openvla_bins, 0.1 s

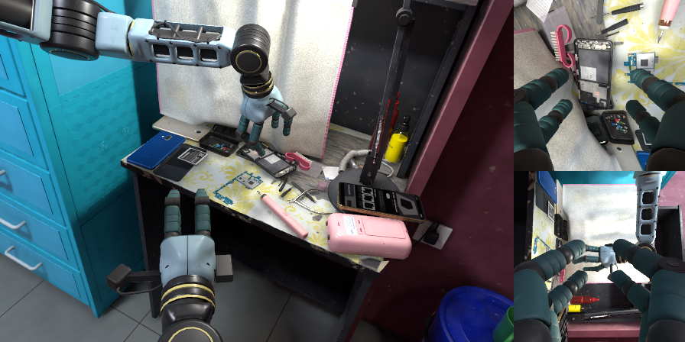R -98 54 537, -14 -62 77, 9 -78 -62, 25, tips 19 -21 131, 19 21 131, -19 21 131, -19 -21 131. L 25 -75 827, 16 62 77, -73 60 -33, 59, tips 19 38 131, 19 -37 131, -19 -37 131, -19 37 131. Camera 560, 10 -78 -61

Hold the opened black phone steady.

128 131 131 128 128 128 57 128 128 128 128 128 128 128 128 128 128 128 128 128 128 128 128 128 128 134 128 128 128 128 128 128 128 128 128 128 128 128
